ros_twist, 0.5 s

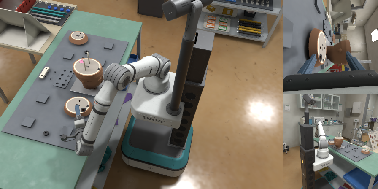R 393 368 96, 51 -85 -15, 7 -13 99, 80. Base. Camera -98 1051 1293, 14 -59 -79, -96 -26 3

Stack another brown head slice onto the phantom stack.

twist: {linear: {x: 0.001, y: -0.003, z: -0.027}, angular: {x: 0.00, y: 0.00, z: 0.00}}
gripper: {position: 0.080}
cmd_vel: {linear: {x: 0.000, y: 0.000}, angular: {z: 0.000}}
